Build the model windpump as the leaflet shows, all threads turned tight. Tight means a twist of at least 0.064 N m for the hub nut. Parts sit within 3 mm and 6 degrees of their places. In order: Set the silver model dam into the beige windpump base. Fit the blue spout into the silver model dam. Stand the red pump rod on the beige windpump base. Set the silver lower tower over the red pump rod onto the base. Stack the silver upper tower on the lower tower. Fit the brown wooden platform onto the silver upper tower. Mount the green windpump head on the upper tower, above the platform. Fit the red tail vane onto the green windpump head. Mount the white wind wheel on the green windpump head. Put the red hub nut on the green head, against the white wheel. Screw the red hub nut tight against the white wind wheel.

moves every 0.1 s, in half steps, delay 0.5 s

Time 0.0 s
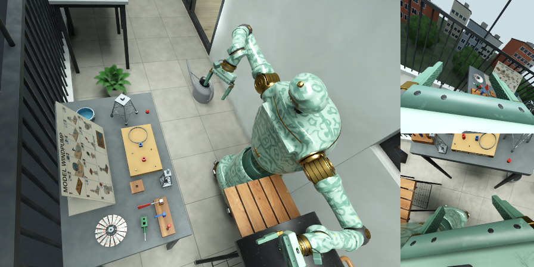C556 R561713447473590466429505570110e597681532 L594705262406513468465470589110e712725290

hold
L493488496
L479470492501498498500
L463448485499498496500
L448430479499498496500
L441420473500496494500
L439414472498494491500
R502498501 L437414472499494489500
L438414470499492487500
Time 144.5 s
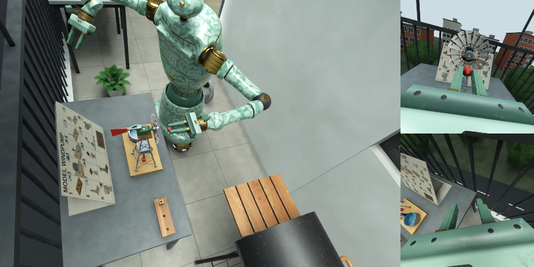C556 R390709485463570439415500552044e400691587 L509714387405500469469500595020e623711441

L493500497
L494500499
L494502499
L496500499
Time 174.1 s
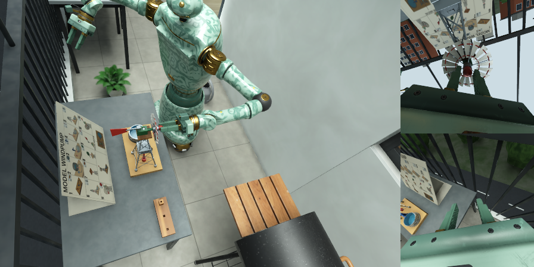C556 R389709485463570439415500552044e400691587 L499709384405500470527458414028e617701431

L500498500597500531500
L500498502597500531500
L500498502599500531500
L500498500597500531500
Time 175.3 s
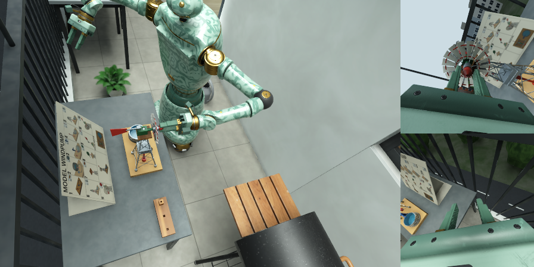C556 R389709485463570439415500552044e400691587 L499709384405500470497600509028e617695430

hold
hold
L500498500459500487500
L500498500418500474500
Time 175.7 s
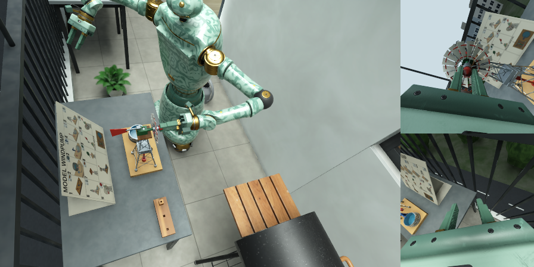C556 R389709485463570439415500552044e400691587 L499709384405500470497599510020e617695431

L500498502403500469500
Re500500502 L500498502403500469500e502512502
L500498500403500469500
L500498500401500469500
L500500502401500469500
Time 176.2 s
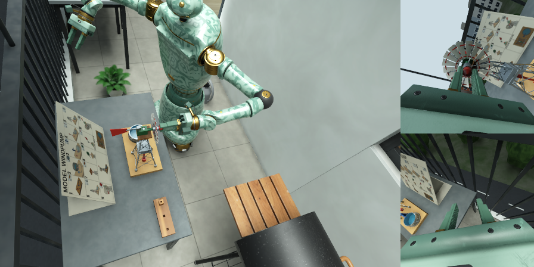C556 R389709485463570439415500552044e400691587 L499709384405500470501600498020e617696431

L500500502403500469500
L500500500403500469500
L500498500401500469500
L500498500401500469500
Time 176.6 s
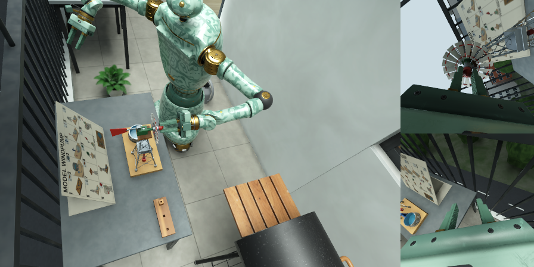C556 R389709485463570439415500552044e400690587 L499709384405500470521571432020e617697431

Re500500502 L502498502403500469500e502514502
L502498502403500469500
L500498500403500469500
L500500500403500469500
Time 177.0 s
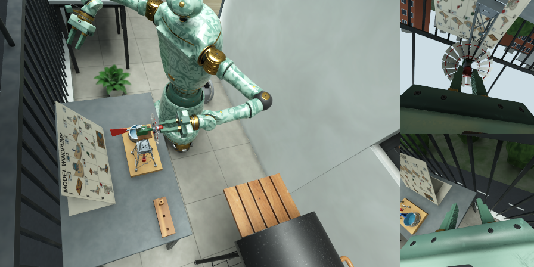C556 R389709485463570439415500552044e400690587 L499709384405500470530501405020e617698431

L500500500401500471500
L500498502403500471500
L500498500403500469500
L500498500403500469500
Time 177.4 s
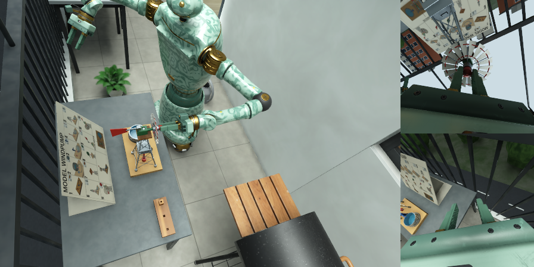C556 R389709485463570439415500552044e400690587 L499709384405500470521431431020e617701431

L502498500403500471500
L500498502403500471500
L500498502403500469500
L500498500403500469500
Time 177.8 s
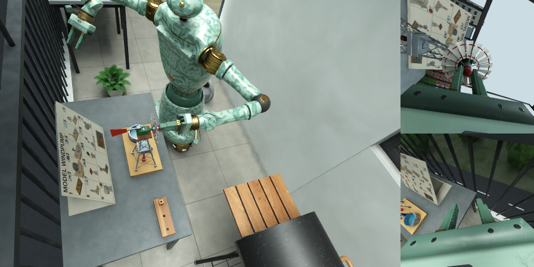C556 R389709485463570439415500552044e400690587 L499709384405500470501400496020e617704431

L500500500409500472510
L500500500444500484509
L500498502481500495500
hold
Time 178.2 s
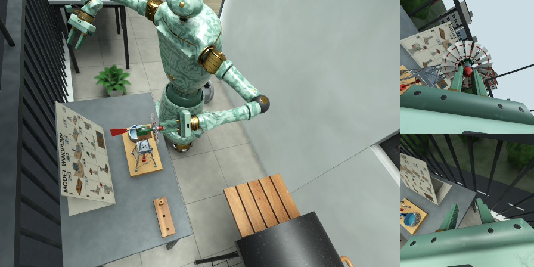C556 R389709485463570439415500552044e400690587 L499709384405500470480426564020e617706432

hold
hold
L502500500541502513500
L502500500582502526500
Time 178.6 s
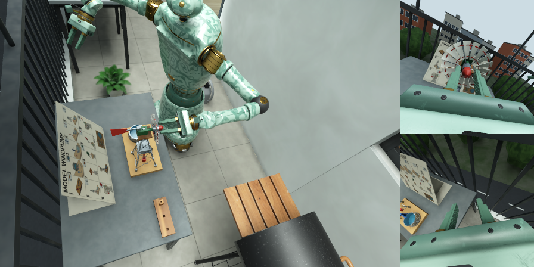C556 R389709485463570439415500552044e400690587 L499709384405500470470481593029e617707432

L500498500597500531500
L500498502599500531500
L500500502599500531500
L500500502597500531500
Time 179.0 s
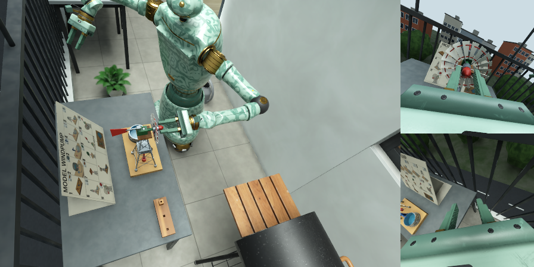C556 R389709485463570439415500552044e400690587 L499709384405500470471478593029e617707432

L500498502597500531500
L500498500597500529500
L500498500597500529500
L502498500597500531500
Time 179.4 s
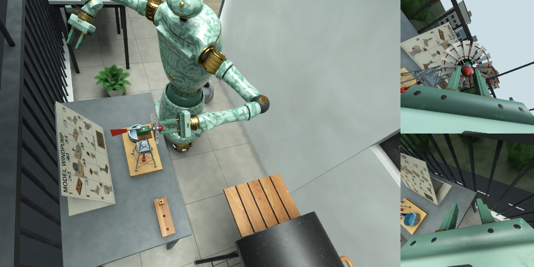C556 R389709485463570439415500552044e400690587 L499709384405500470484417553029e617706432

L502498502597500531500
L500500502597500531500
L500500500597500531500
L502498500597500531500
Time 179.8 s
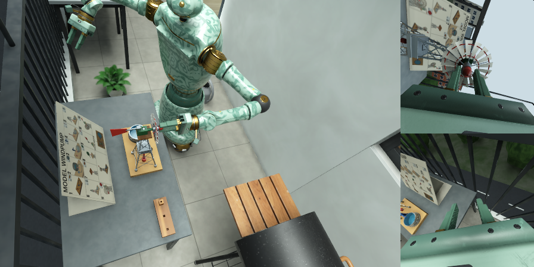C556 R389709485463570439415500552044e400690587 L499709384405500470506402482029e617704431

L500498502597500531500
L500498502597500531500
L500498500597500531500
L500500500591500528500
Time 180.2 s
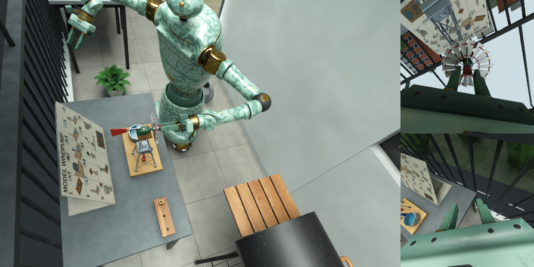C556 R389709485463570439415500552044e400690587 L499709384405500470525443422029e617701431

L500500502556500518500
L500498502520500507500
hold
L502498500500502500481
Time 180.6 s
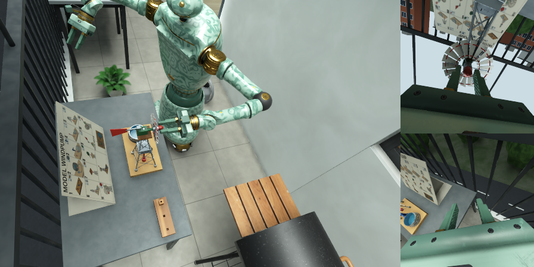C556 R389709485463570439415500552044e400690587 L499709384405500470530517406029e617699431

hold
L500500502500500500500
hold
hold
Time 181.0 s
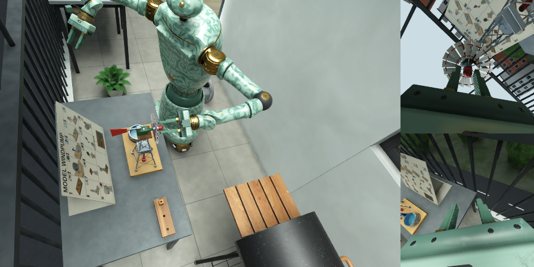C556 R389709485463570439415500552044e400690587 L499709384405500470526551418029e617698431

hold
hold
hold
hold
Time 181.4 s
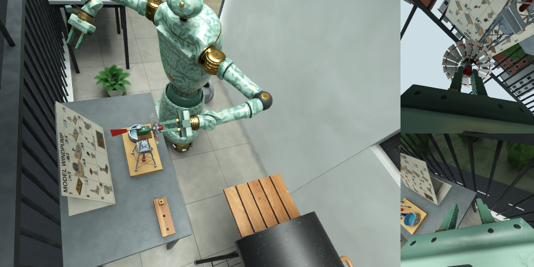C556 R389709485463570439415500552044e400690587 L499709384405500470526551418020e617698431

hold
hold
hold
L500500500459500487500
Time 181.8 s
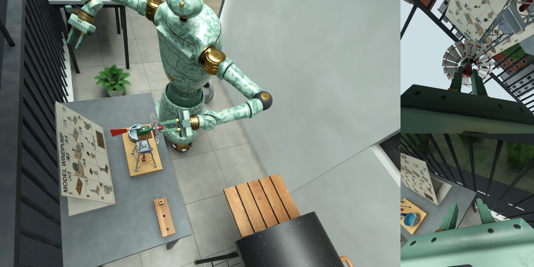C556 R389709485463570439415500552044e400690587 L499709384405500470526551418020e617698431

L500500500416500473500
L500498500401500467500
L500498500401500469500
L500498500401500469500
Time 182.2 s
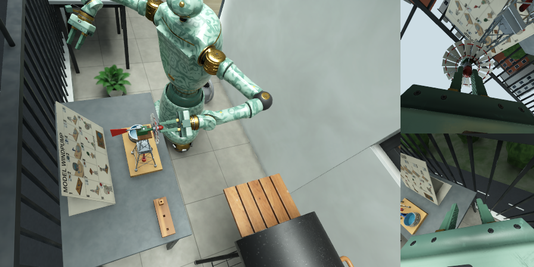C556 R389709485463570439415500552044e400690587 L499709384405500470526551418020e617698431

L502498500399500470500
L502498500399500470500
L500498500401500469500
L500498500401498469500
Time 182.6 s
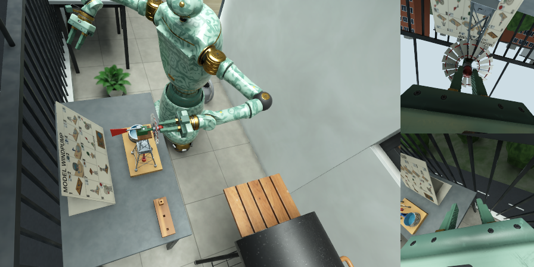C556 R389709485463570439415500552044e400690587 L499709384405500470530492405020e617699431

L502498500401500469500
L502498500399500470500
L500500500399500470500
L500498500401500469500
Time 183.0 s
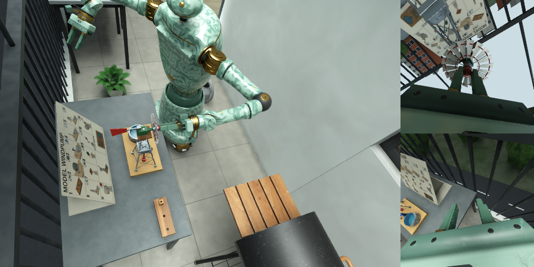C556 R389709485463570439415500552044e400690587 L499709384404500470519424438020e617700431

L500498502401500469500
L500498502401500469500
L500498500513500504500
hold
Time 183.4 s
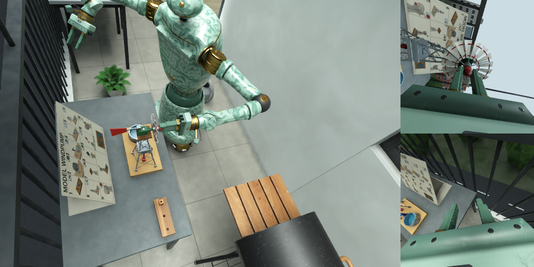C556 R389709485463570439415500552044e400690587 L499709384405500470497400508020e617703431

L500500502
hold
hold
L498500500466500490500
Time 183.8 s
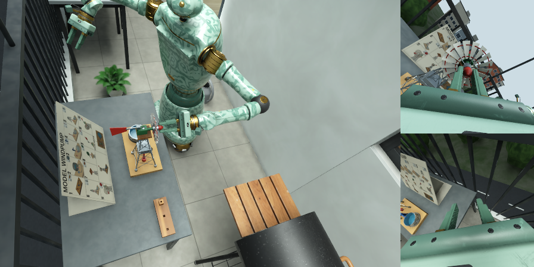C556 R389709485463570439415500552044e400690587 L499709384405500470479428566020e617706432

L498500500438500481500
L500498500454500484500
L502498500482500493500
L500500502
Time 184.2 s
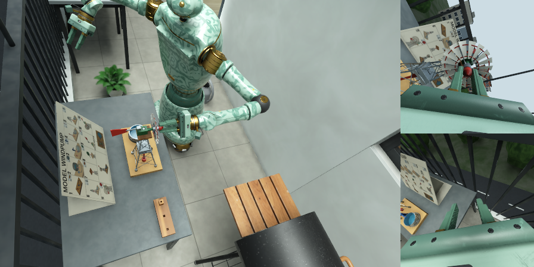C556 R389709485463570439415500552044e400690587 L499709384405500470485413547020e617705431

hold
hold
hold
L500498500466500490500
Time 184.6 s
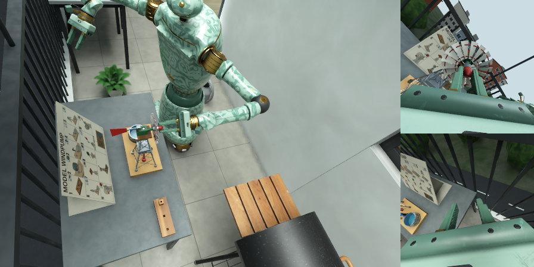C556 R389709485463570439415500552044e400690587 L499709384405501470477433571020e617705431

L500498500431500478500
L500498500418500474500
L500498502500500500500
hold
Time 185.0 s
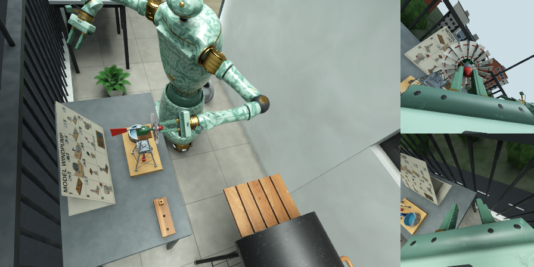C556 R389709485463570439415500552044e400690587 L499709384405500470477433571020e617705432

hold
hold
hold
L500500500496500499500
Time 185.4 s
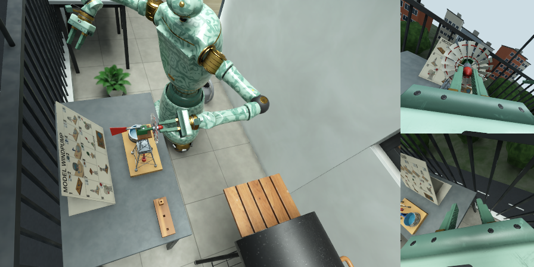C556 R389709485463570439415500552044e400690587 L499709384405500470471470591020e617706432

L500500500466500490500
L500498500440500483500
L500498500455500486500
L500500500482500493500
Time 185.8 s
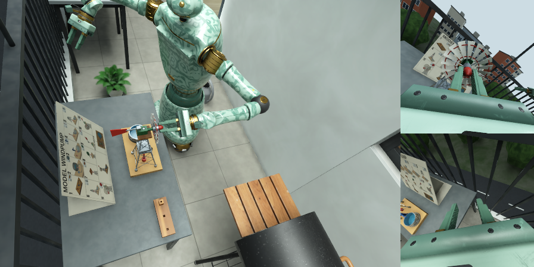C556 R389709485463570439415500552044e400690587 L499709384405501470473455585020e617706432

hold
hold
L500500500500500500510
L500500500500500500509
